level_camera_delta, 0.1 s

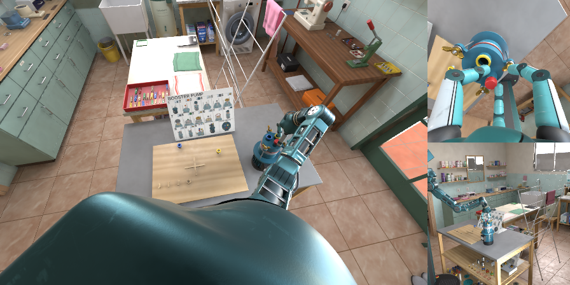R 326 638 428, 0 100 0, 33 0 -94, 40, tips 0 -27 152, 25 14 152, -26 15 153. Base. Head 34 57. Camera 935, 0 84 54, 100 0 0

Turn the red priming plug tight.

R485501506501500500501t500498501i500500500m501499500
